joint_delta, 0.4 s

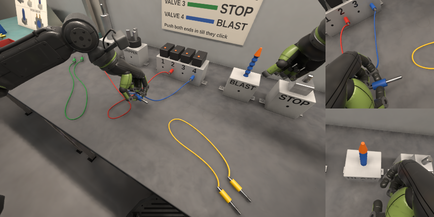R joints 100 69 -67 114 87 -104 104, 431 -300 152, 5 47 -88, 59 -73 -35, 13, tips 17 27 106, 17 67 108, 6 43 74, -10 40 66, -21 39 59. L joints 92 44 -74 109 100 -79 39, 404 79 78, -42 -12 -90, -77 57 28, 1, tips 18 -36 105, 19 -59 108, 6 -45 63, -10 -43 56, -22 -42 51. Torso joints 306. Base. Head 0 49. Camera 100 -1 391, 65 0 -76, 0 -100 0

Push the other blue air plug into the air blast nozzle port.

R500501500500500500500501t500500500i500501500m500500500r500500500l500500500 L546387452475463479757499t501492496i502510495m500500500r500500500l501501501 B500500500 E500500
